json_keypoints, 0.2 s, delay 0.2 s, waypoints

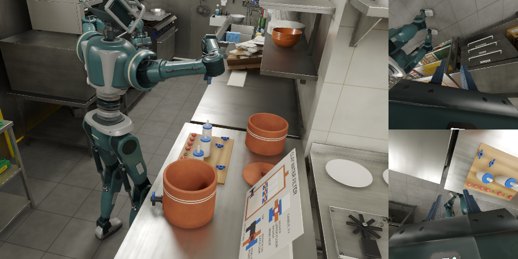R 411 -288 296, -1 0 -100, -49 -87 0, 47. L 462 292 266, -8 -37 -92, 99 -15 -2, 36. Base. Camera -805 -1288 919, 64 57 -51, 68 -73 4
{"right": {"points": [411.6, -288.6, 416.2, 427.2, -259.2, 296.2, 394.5, -317.1, 296.2]}, "left": {"points": [471.5, 336.4, 376.9, 489.8, 287.4, 265.4, 434.9, 295.7, 266.6]}, "base": [0.0, 0.0, 0.000]}

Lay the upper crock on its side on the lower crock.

{"right": {"points": [411.0, -289.0, 415.6, 426.5, -259.3, 295.7, 394.0, -317.3, 295.5]}, "left": {"points": [472.7, 335.8, 377.2, 489.5, 287.4, 265.2, 434.7, 296.2, 266.9]}, "base": [5.6, -2.9, 0.003]}
